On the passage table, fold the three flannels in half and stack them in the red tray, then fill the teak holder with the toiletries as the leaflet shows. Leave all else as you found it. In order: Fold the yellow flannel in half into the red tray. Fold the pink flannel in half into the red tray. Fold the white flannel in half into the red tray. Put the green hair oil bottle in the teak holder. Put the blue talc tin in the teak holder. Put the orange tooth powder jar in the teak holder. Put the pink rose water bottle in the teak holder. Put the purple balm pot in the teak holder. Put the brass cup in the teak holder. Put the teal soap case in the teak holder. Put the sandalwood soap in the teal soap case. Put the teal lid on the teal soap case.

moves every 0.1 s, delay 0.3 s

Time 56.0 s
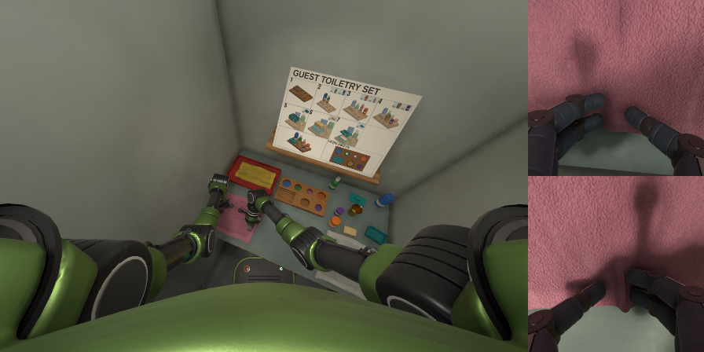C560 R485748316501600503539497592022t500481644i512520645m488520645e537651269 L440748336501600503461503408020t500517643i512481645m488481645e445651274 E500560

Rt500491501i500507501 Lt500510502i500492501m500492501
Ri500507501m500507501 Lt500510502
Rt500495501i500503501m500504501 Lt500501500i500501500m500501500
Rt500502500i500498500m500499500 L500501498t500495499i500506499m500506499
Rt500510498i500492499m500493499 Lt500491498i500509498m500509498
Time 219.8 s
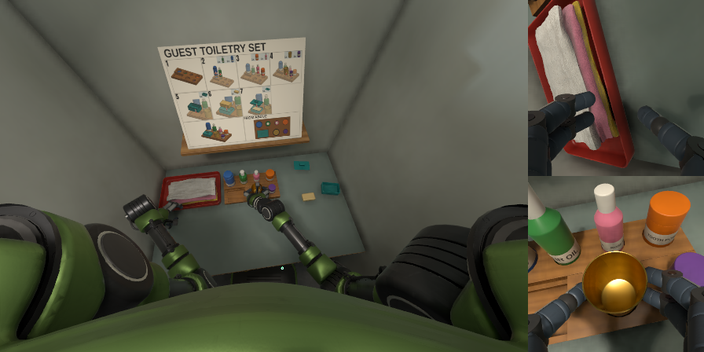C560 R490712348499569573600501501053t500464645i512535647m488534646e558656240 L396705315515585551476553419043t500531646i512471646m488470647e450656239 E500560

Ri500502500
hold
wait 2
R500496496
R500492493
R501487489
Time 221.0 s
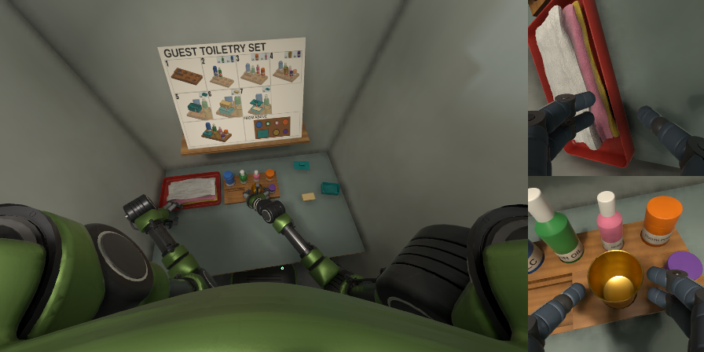C560 R490708345499569573600501501063t500459645i512540647m488540646e560656237 L396705315515585551476553418043t500531646i512471646m488470647e450656239 E500560

R503492488500499498500
R505495490499497497500t500498500i500502500m500502500
R509497492498495496500
R512497494497494494500t500498500i500502500m500503500
R516498494496492491500t500498500i500502500
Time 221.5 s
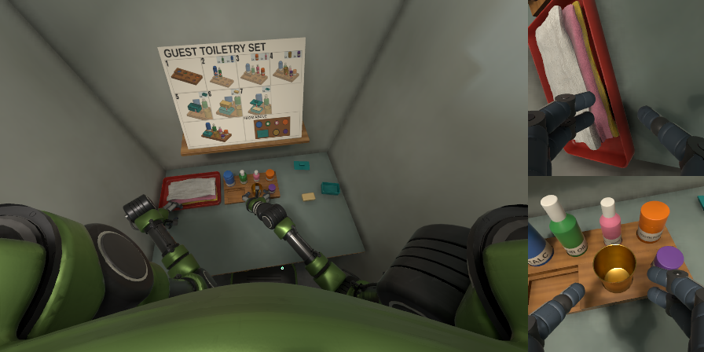C560 R491702339499569572600499502064t500459645i512540647m488540646e564655233 L396705315515585551476553419043t500531646i512471646m488470647e450656239 E500560

R518498495496490489500t500498500i500502500
R521498496495488487500i500502500
R522498496495487486500t500498500i500502500m500502500
R524498497495486485500
R525498498495485484500t500498500i500502500m500502500
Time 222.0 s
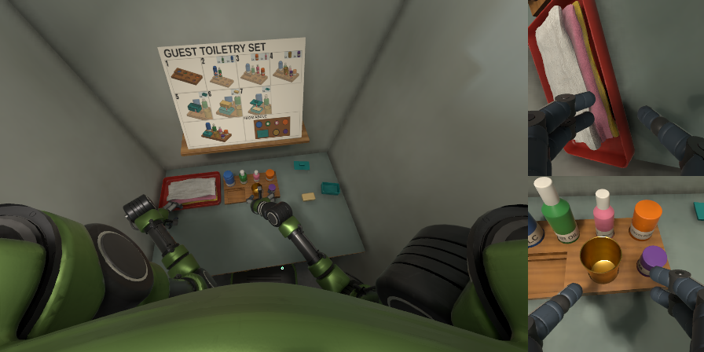C560 R497701336499573569598488514069t500456645i512543647m488543646e565654230 L396705315515585551476553419043t500531646i512471646m488470647e450656239 E500560

R527498499495485483500
R527498499494485483500t500498500i500502500m500502500
R527498499495484483500i500502500
R526499499495484483500t500498500i500502500m500502500
R525499500496484484500i500502500
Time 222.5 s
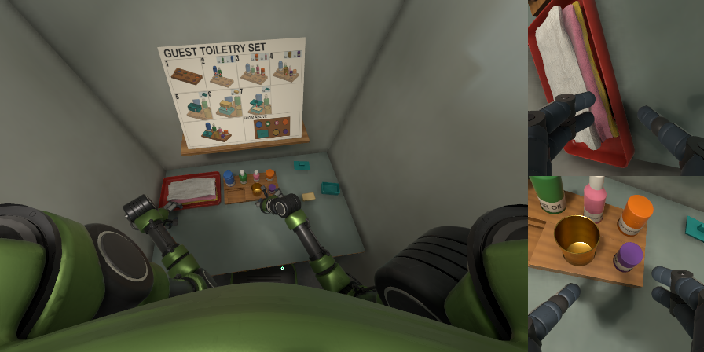C560 R507701335502577563588468536074t500454645i512545647m488545646e563655230 L396705315515585551476553419043t500531646i512471646m488470647e450656239 E500560

R524499500497485485500t500498500i500502500m500502500
R522499501498485486500
R520499501499486487500t500498500i500502500m500502500
R519499502499486488500
R518500502500486489500m500502500
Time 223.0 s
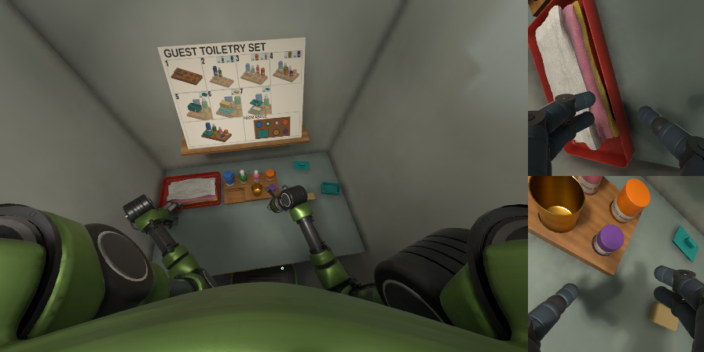C560 R518700335506580559567452557078t500452645i512547647m488547646e560655232 L396705315515585551476553419043t500531646i512471646m488470647e450656239 E500560

R517500502500486489500t500499500i500501500
R517500501500486489500t500499500i500502500m500502500
R517500501500486489500t500499500
R516500502501485489500t500498500
R516500502501485489500
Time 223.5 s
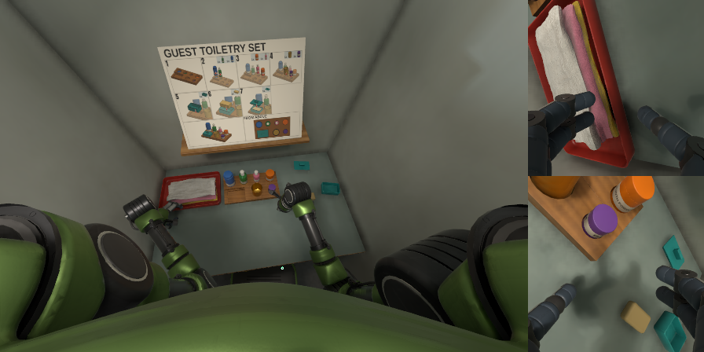C560 R526700336507579560544443570082t500450645i512549647m488549646e558655234 L396705315515585551476553419043t500531646i512471646m488470647e450656239 E500560

R516500502501484488500i500501500m500501500
R516500502501484488500t500499500
R516500502501484489500t500499500i500502500m500502500
R516500502500484489500
R516500502500484489500t500498500m500502500
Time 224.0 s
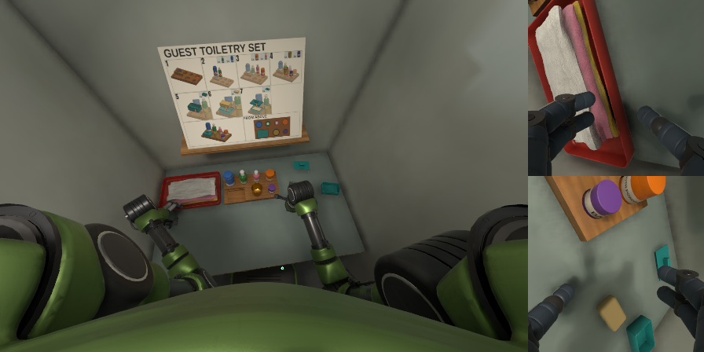C560 R532701337506578562519438576085t500448645i512550647m488550646e558655234 L396705315515585551476553419043t500531646i512471646m488470647e450656239 E500560

R515500502501484489500
R515500502501484490500i500502500
R515500502501483490500m500501500
R515499503500483490500t500499500m500502500
R516500503500484490500
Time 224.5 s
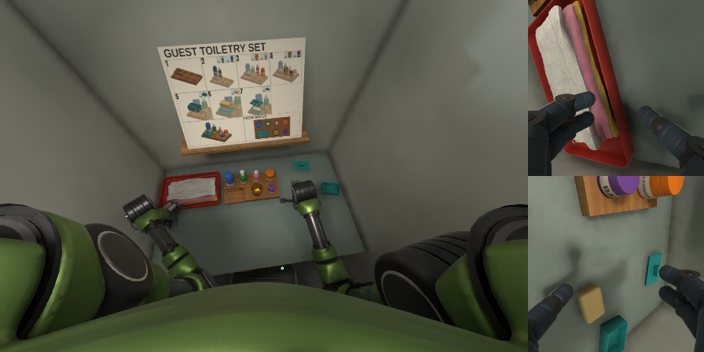C560 R540701339503576564487436576088t500446645i512552647m488552646e558655233 L396705315515585551476553418043t500531646i512471646m488470647e450656239 E500560

R516500503500484491500t500498500i500501500
R516500503500484491500
R516500503500484491500i500502500m500501500
R516500504499484492500t500499500
R517500504499485492500t500499500m500502500
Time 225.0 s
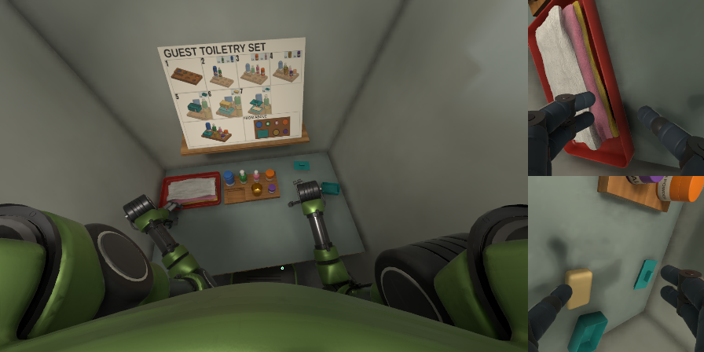C560 R546701340497576564460440569092t500445645i512554647m488554646e557655232 L396705315515585551476553419043t500531646i512471646m488470647e450656239 E500560

R517500504498485493500t500499500
R518500503498485493500t500498500i500501500m500502500
R518500504498485493500
R518500504498486493500i500502500
R519500504497487494500t500499500m500501500
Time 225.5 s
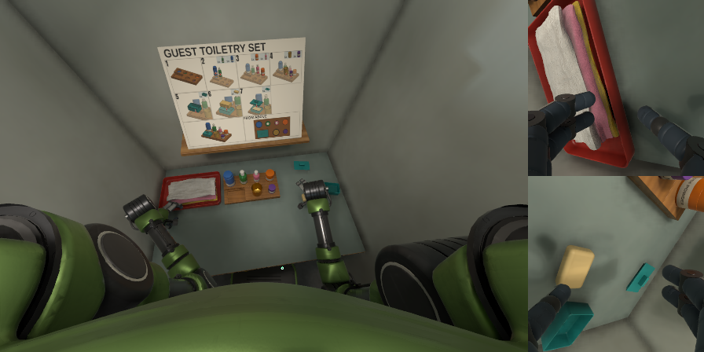C560 R553701342491578561438447558094t500444646i512555647m488556646e556655232 L396705315515585551476553419043t500531646i512471646m488470647e450656239 E500560

R519500504496487494500t500498500i500502500m500502500
R521500505495487494500t500499500
R523501506494487493500t500498500i500502500m500502500
R525503507492487491500
R527504508491487490500t500498500i500502500m500502500
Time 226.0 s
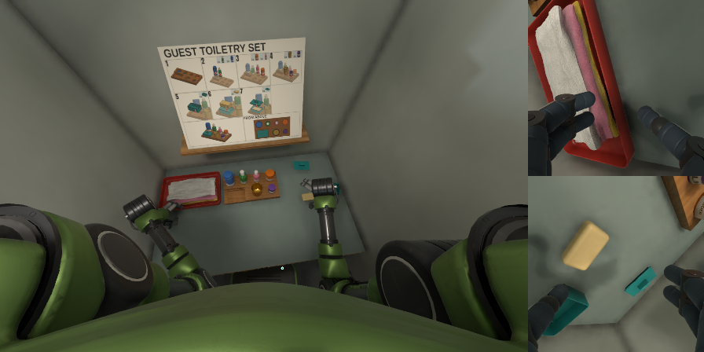C560 R561702344486582555422456545099t500441646i512557647m488557647e555656235 L396705315515585551476553419043t500531646i512471646m488470647e450656239 E500560

R529505508490487488500
R529504509490487488500t500498500i500502499m500502500
R529505509490487487500t500499500
R528505509490488487500t500498500i500502500m500502500
R526506508490489487500t500499500
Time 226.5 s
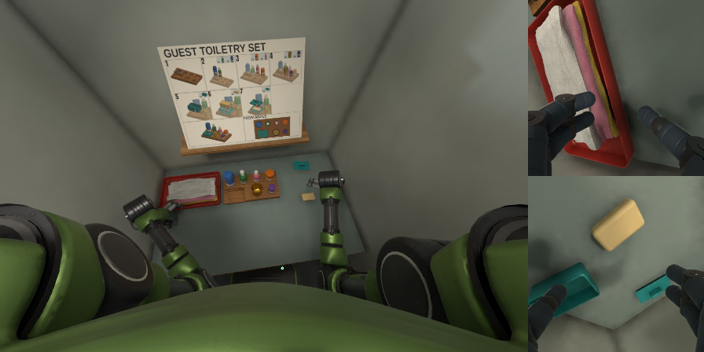C560 R572704347488590541409473532103t500439646i512559647m488559647e554656243 L395705315515585551476553418043t500531646i512471646m488470647e450656239 E500560

R524505507491490488500t500498500i500502500m500502500
R520505506492491490500t500499500
R517504505494492491500t500499500
R513503504495494494500t500499500i500501500m500501500
R509502503497496495500
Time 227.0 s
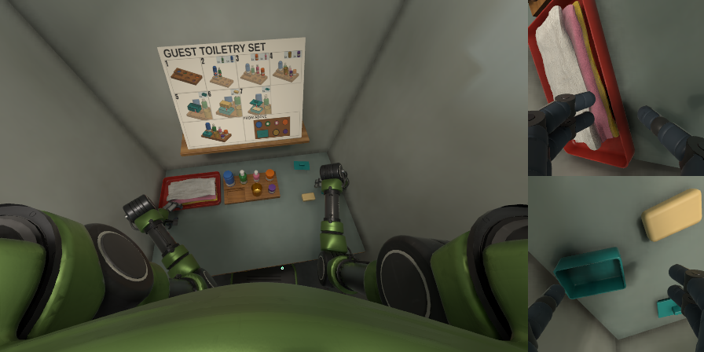C560 R583706351498596527402493519107t500437646i512562647m488561647e556656253 L395704315515585551476553419043t500531646i512471646m488470647e450656238 E500560

R505501501
hold
hold
R500499499
hold
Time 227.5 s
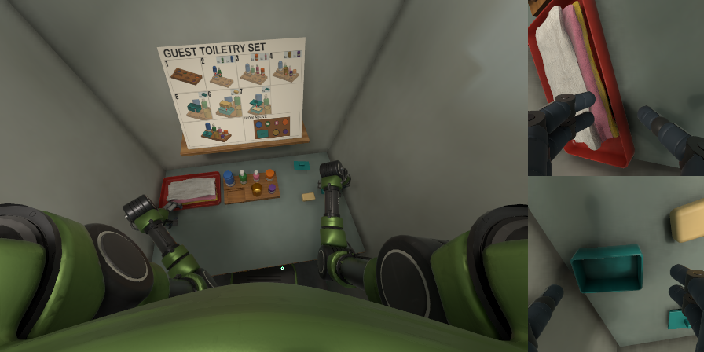C560 R589708352505598520401503511110t500436646i512563647m488563647e556655258 L395704315515585551476553419043t500531646i512471646m488470647e450656238 E500560

Rt500499500i500501500m500502500
R500502500
R500505501t500498500i500502500m500502500
R500509502500500499500i500502500
R501512503t500497500i500503500m500502500
R501514504t500498500m500502500
R501515503500500499500
R500514503
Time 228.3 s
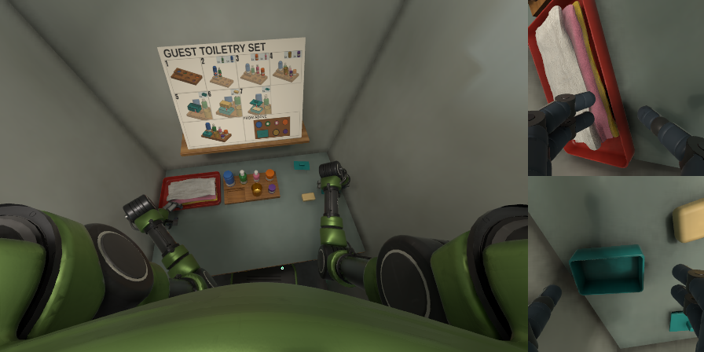C560 R589710353506598520401504511115t500433646i512565647m488565647e556655258 L395704315515585551476553419043t500531646i512471646m488470647e450656239 E500560

R500513501
R500511501
R500510501
R501508501
R500506500
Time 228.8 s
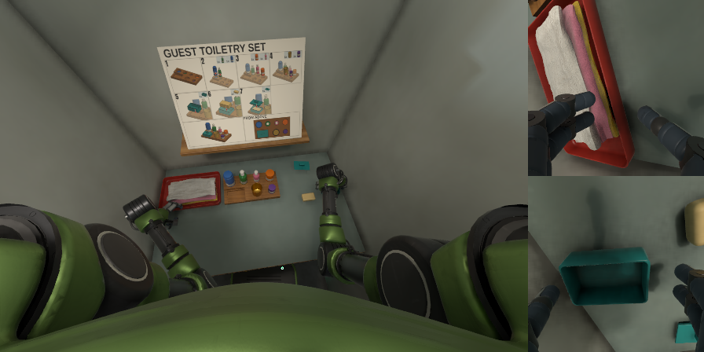C560 R589716355507598520401505511118t500432645i512567647m488567647e557655260 L395704315515585551476553419043t500531646i512471646m488470647e450656238 E500560

hold
R500501499
hold
hold
Rt500505500i500495500m500495500
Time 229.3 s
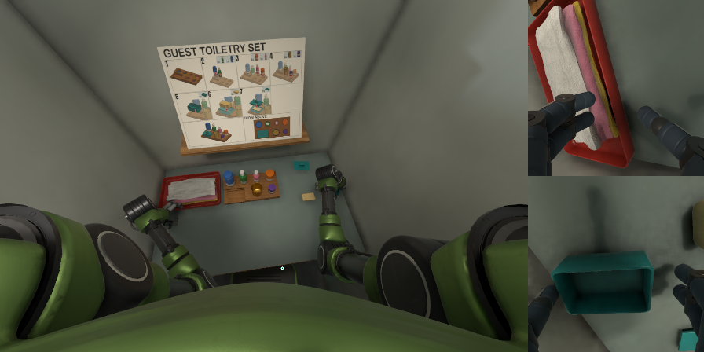C560 R589719355507598520401505511118t500432645i512567647m488567647e557655261 L395704315515585551476553418043t500531646i512471646m488470647e450656238 E500560

hold
Rt500505500i500495500m500495500
Rt500505500i500495500m500496500
Rt500505500i500495500m500496500
Rt500505500i500495500m500495500
Rt500505500i500495500m500495500
Rt500505500i500495500m500495500
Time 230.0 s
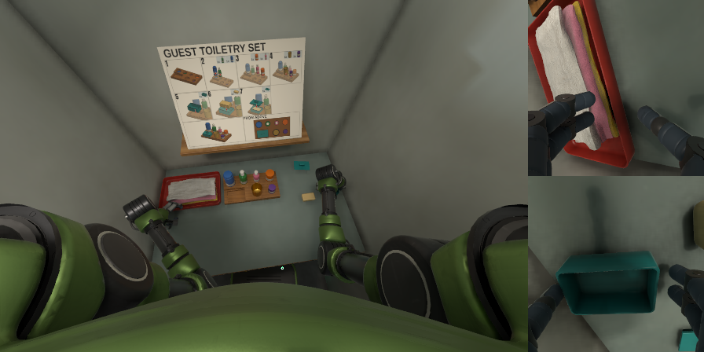C560 R589719355507598520401505511106t500438646i512561647m488561647e557655261 L395704315515585551476553418043t500531646i512471646m488470647e450656238 E500560

Rt500505500i500495500m500495500
Rt500505500i500495500m500495500
Rt500499500i500499500m500495500
Rt500503500i500497500m500498500
Rt500509501i500494501m500495501
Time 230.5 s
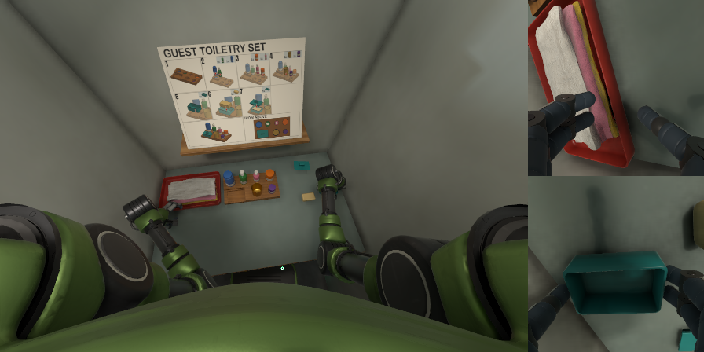C560 R589719355507598520401505511092t500445645i512554646m488554647e557655261 L395704315515585551476553419043t500531646i512471646m488470647e450656238 E500560

Rt500515501i500490501m500492501
Ri500490501m500490501
Rt500513500i500488500m500489500
hold
Rt500513500
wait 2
R500498500
R500497500
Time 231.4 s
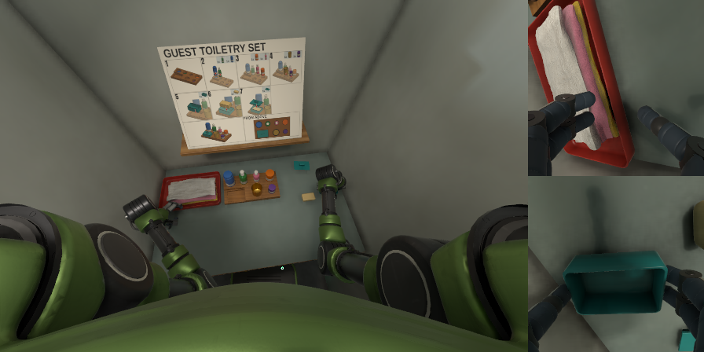C560 R589719355507598520401505511089t500447645i512553646m488553647e557655261 L395704315515585551476553419043t500531646i512471646m488470647e450656238 E500560

R500495500
R499494499
R498492498
R497491497
R491489494
R484487491500499500500
R474485485500498500500
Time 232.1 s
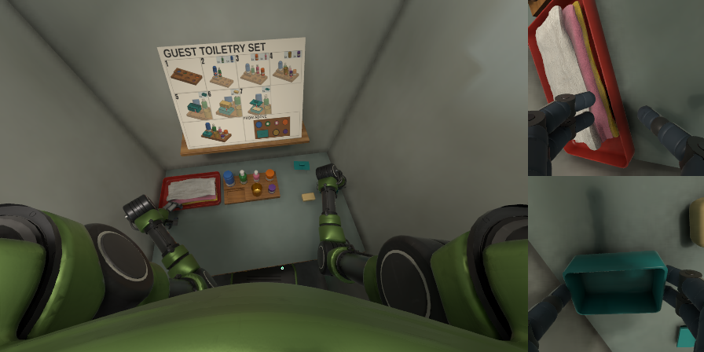C560 R589717355507598520401505511089t500447645i512553646m488553647e557655261 L395704315515585551476553418043t500531646i512471646m488470647e450656238 E500560

R467485481500497500500
R462486480500497501500
R459489480500497501500
R459493482500497501500
R460496484500497500500
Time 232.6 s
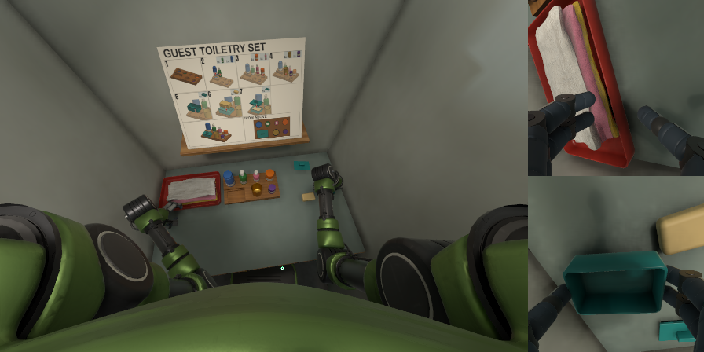C560 R581712351507598520401505509089t500447645i512553646m488553647e555655255 L395704315515585551476553418043t500531646i512471646m488470647e450656238 E500560

R461498486500497500500
R460498486500497500500
R459499486500497501500
R458499486
R457499487500498501500
